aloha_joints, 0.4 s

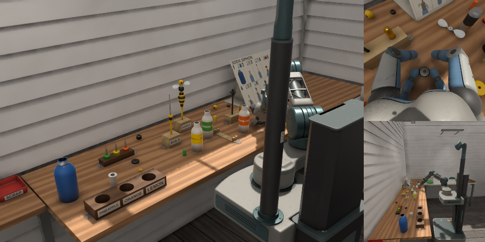R joints 87 -53 58 84 1 -12 136, 597 -537 34, 62 -45 -64, -78 -31 -54, 50, tips 0 -35 158, 35 0 157, 0 34 157, -34 0 157. Torso joints 585. Base. Camera -640 900 859, 73 -54 -41, -61 -80 -3
[1.526, -0.921, 1.016, 1.459, 0.013, -0.206, 2.371, 0.31, 0.000, -0.035, 0.158, 0.035, 0.000, 0.157, 0.000, 0.034, 0.157, -0.034, 0.000, 0.157, 0.585, 0.000, 0.000, 0.000]

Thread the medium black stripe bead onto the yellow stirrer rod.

[1.527, -0.924, 1.020, 1.464, 0.014, -0.214, 2.372, 0.26, 0.000, -0.030, 0.157, 0.029, 0.000, 0.156, 0.000, 0.028, 0.156, -0.028, 0.000, 0.156, 0.585, 0.000, 0.000, 0.000]
